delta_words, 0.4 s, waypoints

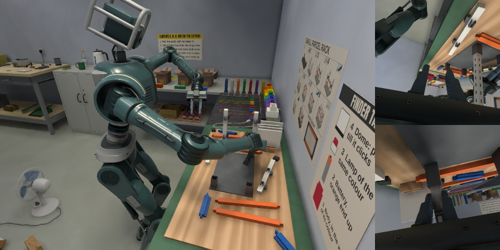R 304 561 880, 25 57 78, -95 1 30, 18. L 33 450 1052, -8 71 -70, 99 0 -11, 33. Base. Camera 645, -1 45 89, 100 3 0

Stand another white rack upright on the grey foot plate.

R open 13 L right 0 B500500500
